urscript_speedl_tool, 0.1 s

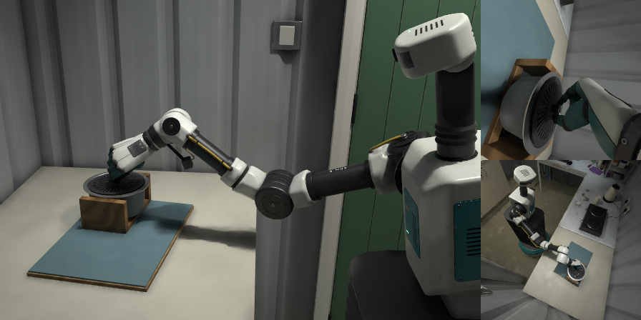R -313 541 1200, -54 72 43, -61 1 -79, 10, tips 15 29 124, 15 61 125, 6 45 63, -10 43 56, -22 42 51. Camera 669, 1 37 93, 100 -3 0

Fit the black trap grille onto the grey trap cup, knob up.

speedl(in_tool([0.011, -0.001, 0.008, -0.04, -0.16, 0.04]), a=5)
rq_move(255)
set_thumb([0.000, 0.000, 0.000])
set_index([0.000, 0.000, 0.000])
set_middle([0.000, 0.000, 0.000])
set_ring([0.000, 0.000, 0.000])
set_little([0.000, 0.000, 0.000])
